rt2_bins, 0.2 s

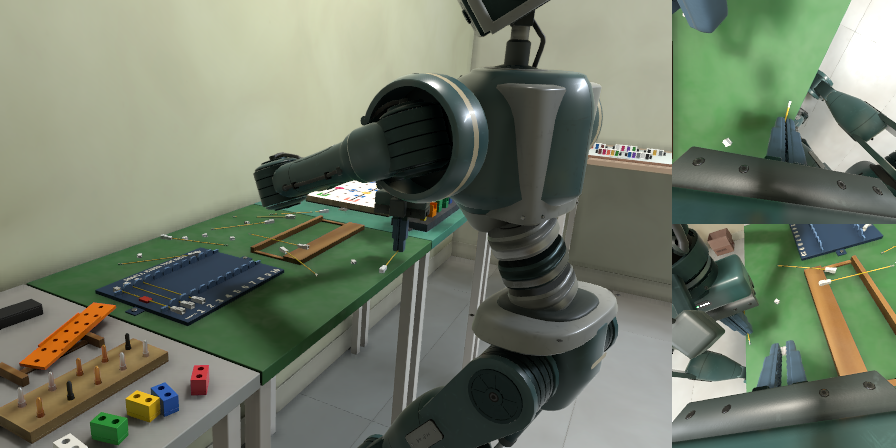R 381 -125 90, -19 70 -69, 97 26 -1, 9. L 282 -64 34, -1 0 -100, -92 -39 0, 1. Base. Camera -419 870 446, 66 -69 -30, -71 -70 4

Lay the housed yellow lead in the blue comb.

0 128 128 128 128 128 128 254 131 136 144 128 128 126 255 128 128 128
